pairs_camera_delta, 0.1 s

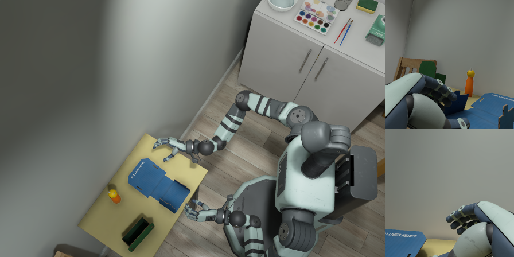R -141 108 1724, -82 54 20, -58 -78 -22, 58, tips 13 4 105, 17 76 106, 3 74 105, -11 73 102. L -8 314 1641, -71 -46 54, 70 -34 63, 30, tips 13 -18 105, 18 -60 105, 4 -61 105, -10 -61 102. Base. Camera 1681, 1 -39 -92

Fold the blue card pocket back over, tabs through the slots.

R: position x=-13 y=-8 z=+8 rotation rx=-3.1 ry=+2.7 rz=+3.0 grip=-5 thumb thumb_x=+0 thumb_y=+2 thumb_z=+0 index index_x=+0 index_y=-3 index_z=+0 middle middle_x=+0 middle_y=-1 middle_z=+0 ring ring_x=+0 ring_y=-1 ring_z=+0 | L: position x=+0 y=+0 z=+0 rotation rx=-0.1 ry=+0.0 rz=+0.1 grip=+1 thumb thumb_x=+0 thumb_y=+0 thumb_z=+0 index index_x=+0 index_y=+0 index_z=+0 middle middle_x=+0 middle_y=+0 middle_z=+0 | base forward=+0 left=+0 turn_left=+0.0
